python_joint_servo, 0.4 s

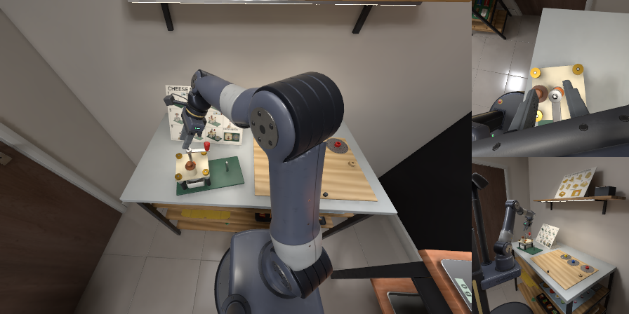R joints -32 30 71 31 76 91, 421 361 253, -21 46 -86, 91 42 0, 39. Torso joints 521. Base. Camera 16 157 680, 62 2 -78, 3 -100 0
arm.servo_j([-0.564, 0.531, 1.246, 0.540, 1.325, 1.583])
arm.gripper.move(0.039)
torso.move(0.521)
base.move(0.000, 0.000, 0.000)

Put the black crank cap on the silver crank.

arm.servo_j([-0.537, 0.481, 1.169, 0.526, 1.465, 1.590])
